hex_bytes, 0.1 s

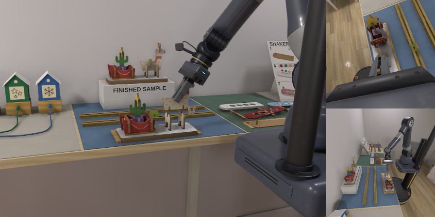R 50 253 988, -54 82 -19, -33 0 94, 6. Base. Camera 371, 1 28 96, 100 -3 0

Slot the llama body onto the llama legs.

7DF80F82F800800800FFF800800800
